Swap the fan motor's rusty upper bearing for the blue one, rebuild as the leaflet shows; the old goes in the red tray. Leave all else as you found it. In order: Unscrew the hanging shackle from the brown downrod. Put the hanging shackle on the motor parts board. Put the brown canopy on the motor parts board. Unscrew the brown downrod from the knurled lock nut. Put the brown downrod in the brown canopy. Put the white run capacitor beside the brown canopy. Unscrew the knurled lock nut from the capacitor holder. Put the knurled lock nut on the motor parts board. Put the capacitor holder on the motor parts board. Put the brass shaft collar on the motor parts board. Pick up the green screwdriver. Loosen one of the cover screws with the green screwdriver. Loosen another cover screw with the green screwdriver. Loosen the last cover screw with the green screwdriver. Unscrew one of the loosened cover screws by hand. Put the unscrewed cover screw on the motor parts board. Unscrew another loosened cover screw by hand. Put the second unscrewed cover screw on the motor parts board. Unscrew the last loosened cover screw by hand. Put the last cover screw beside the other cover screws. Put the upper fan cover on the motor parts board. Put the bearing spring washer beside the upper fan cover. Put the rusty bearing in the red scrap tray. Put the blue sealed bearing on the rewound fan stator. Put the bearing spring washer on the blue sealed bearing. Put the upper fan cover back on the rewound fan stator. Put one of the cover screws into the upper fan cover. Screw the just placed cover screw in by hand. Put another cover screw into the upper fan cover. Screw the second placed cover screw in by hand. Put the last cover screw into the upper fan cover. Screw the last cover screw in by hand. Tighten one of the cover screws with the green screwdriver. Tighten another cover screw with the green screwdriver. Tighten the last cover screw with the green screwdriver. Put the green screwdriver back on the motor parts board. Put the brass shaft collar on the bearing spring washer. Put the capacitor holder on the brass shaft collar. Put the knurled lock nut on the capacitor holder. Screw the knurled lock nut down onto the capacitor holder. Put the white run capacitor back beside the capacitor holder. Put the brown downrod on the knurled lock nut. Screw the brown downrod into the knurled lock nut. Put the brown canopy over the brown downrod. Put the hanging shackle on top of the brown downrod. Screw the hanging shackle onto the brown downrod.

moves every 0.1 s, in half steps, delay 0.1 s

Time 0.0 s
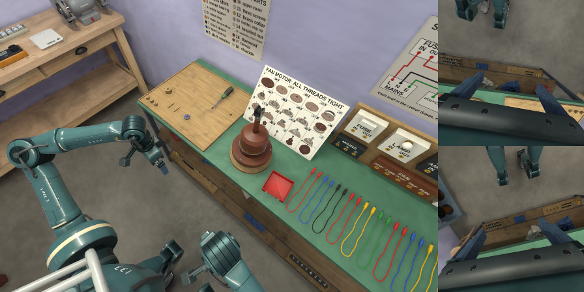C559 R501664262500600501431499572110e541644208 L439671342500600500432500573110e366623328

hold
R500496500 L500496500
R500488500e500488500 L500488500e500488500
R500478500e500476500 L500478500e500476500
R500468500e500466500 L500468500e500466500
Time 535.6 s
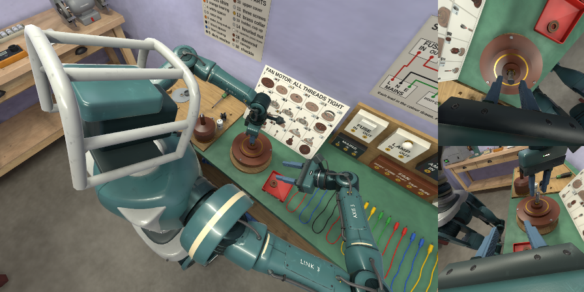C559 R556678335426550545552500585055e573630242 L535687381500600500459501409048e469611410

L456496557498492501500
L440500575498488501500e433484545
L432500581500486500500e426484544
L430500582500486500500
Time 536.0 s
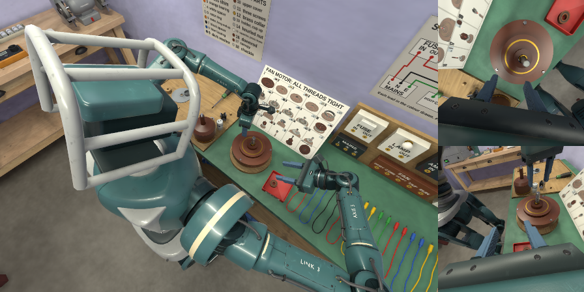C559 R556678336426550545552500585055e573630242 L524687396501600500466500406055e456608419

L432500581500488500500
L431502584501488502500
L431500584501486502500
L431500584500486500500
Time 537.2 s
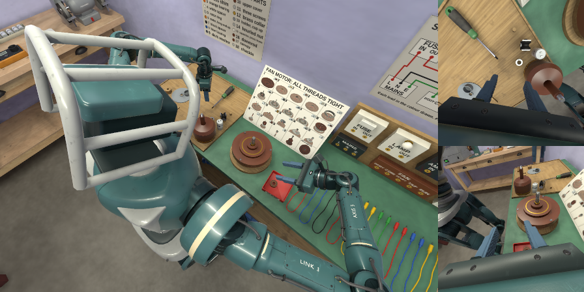C559 R556678336426550545552500585055e573630242 L479687449501600500496500400055e410611428

L438532576500486500500
L441548572500486500500e484518499
L444556570501488502500
L445558568501488502500
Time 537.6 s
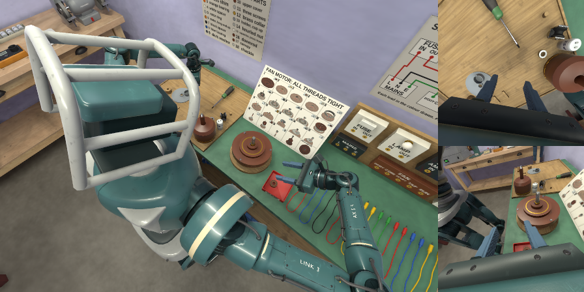C559 R556678336426550545552500585055e573630242 L468695463500600499505499400055e406616428

L445560568502486499500
L445558568502486499500
L443558568500486500500
L454550558500488500500
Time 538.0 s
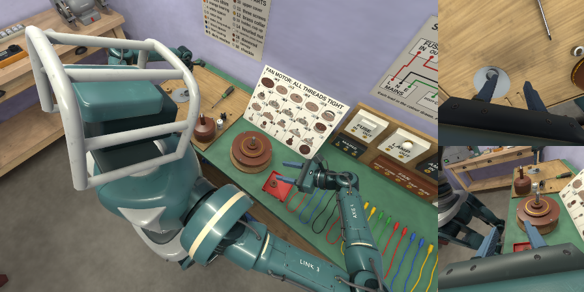C559 R556677336426550545552500585055e573630242 L456708478501600499515499401055e408624429

L465538541502492499500
L481520524
L494508510
hold
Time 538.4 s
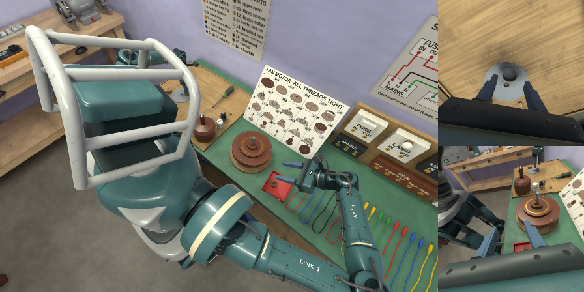C559 R556677336426550545552500585055e573630242 L449715486501600499520499402055e410629429

L500500500
hold
hold
hold
L500508500500502500500
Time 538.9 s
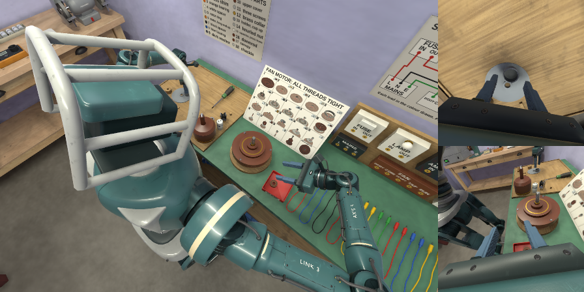C559 R556678336426550545552500585055e573630242 L449715486501600500520500402055e410629429

L502520499500504500500
L502536499500504500500
L500548500
L500538500500502500500
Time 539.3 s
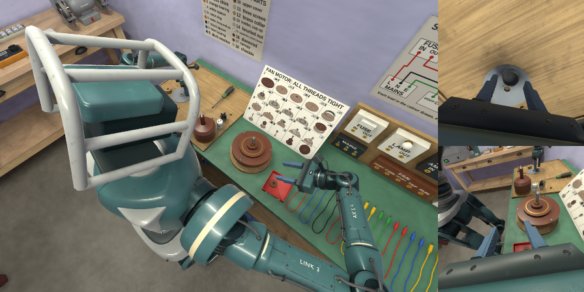C559 R556678336426550545552500585055e573630242 L449722486501600500517499402055e413633429

L500522500
L503508501
hold
hold
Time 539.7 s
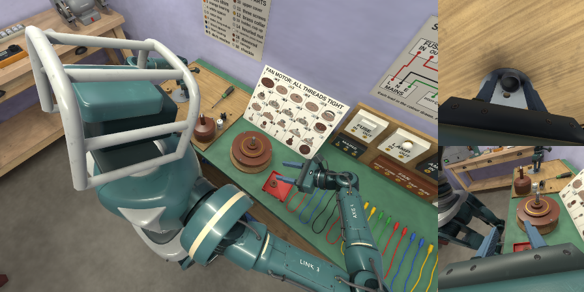C559 R556678336426550545552500585055e573630242 L450725486501600499517499401055e415635429

L498500501501500502474
hold
L500500500500500500500
hold
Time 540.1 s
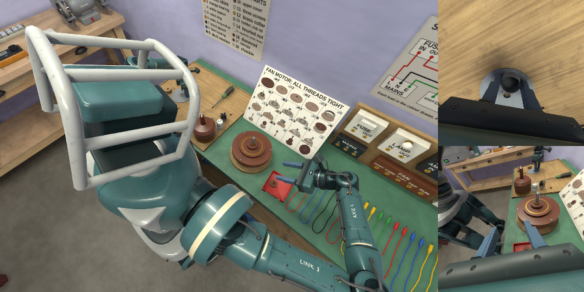C559 R556678336426550545552500585055e573630242 L449725486500600500517500401038e415635429

hold
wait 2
L500496500
L500490500
L500480500
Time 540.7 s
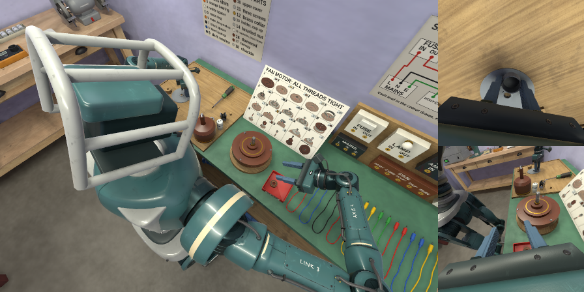C559 R556678336426550545552500585055e573630242 L449723486501600500517500401037e414635429

L500474500
L500474500
L499480498
L500488500
